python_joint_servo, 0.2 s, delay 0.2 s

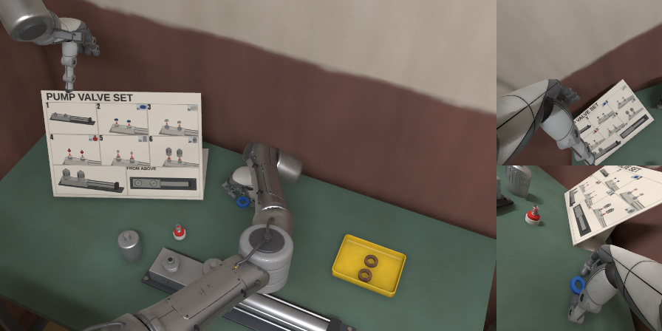R joints 60 53 -65 56 118 -57 -66, 740 -372 4, 1 1 -100, 41 91 2, 27, tips 15 21 122, 17 81 124, 6 47 80, -11 43 72. L joints 112 33 -68 62 -102 88 -127, 694 -44 480, 0 0 -100, -100 0 0, 104, tips 9 10 133, 25 -112 135, 6 -113 135, -11 -113 131. Torso joints 730. Camera -149 -529 1227, 64 10 -76, 15 -99 -1
right.servo_j([1.049, 0.921, -1.135, 0.979, 2.066, -0.991, -1.151])
right.gripper.move(0.027)
right.move_thumb(0.015, 0.021, 0.122)
right.move_index(0.017, 0.081, 0.124)
right.move_middle(0.006, 0.047, 0.080)
right.move_ring(-0.011, 0.043, 0.072)
left.servo_j([1.961, 0.575, -1.186, 1.083, -1.779, 1.544, -2.218])
left.gripper.move(0.104)
left.move_thumb(0.009, 0.010, 0.133)
left.move_index(0.025, -0.112, 0.135)
left.move_middle(0.006, -0.113, 0.135)
left.move_ring(-0.011, -0.113, 0.131)
torso.move(0.730)

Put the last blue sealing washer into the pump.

right.servo_j([1.047, 0.918, -1.134, 0.975, 2.067, -0.992, -1.155])
right.gripper.move(0.017)
right.move_thumb(0.016, 0.026, 0.122)
right.move_index(0.017, 0.072, 0.123)
right.move_middle(0.006, 0.046, 0.080)
left.servo_j([1.961, 0.574, -1.187, 1.081, -1.779, 1.544, -2.219])
